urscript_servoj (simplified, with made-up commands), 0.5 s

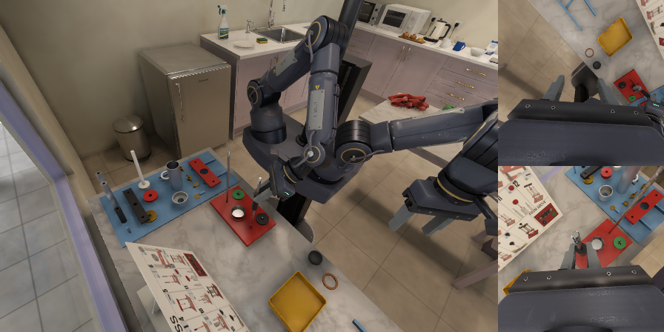R joints -83 62 -27 98 -28 54 120, 358 95 211, 48 -40 -78, -64 -77 0, 19. L joints -56 -38 -53 107 -50 98 44, 252 441 365, 0 0 -100, 65 -76 0, 63. Torso joints 590. Base. Camera 713 362 762, -53 -48 -70, -73 67 9
right: servoj([-1.4412, 1.0773, -0.4733, 1.7032, -0.4853, 0.9502, 2.0903])
right: rq_move(211)
left: servoj([-0.9833, -0.6708, -0.9300, 1.8759, -0.8795, 1.7189, 0.7607])
left: rq_move(109)
set_torso([0.590])
set_base([0.000, 0.000, 0.0000])

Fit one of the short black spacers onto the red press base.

right: servoj([-1.4201, 1.3244, -0.4600, 1.6872, -0.4708, 0.7545, 2.2116])
right: rq_move(220)
set_base([0.000, 0.000, -0.0002])
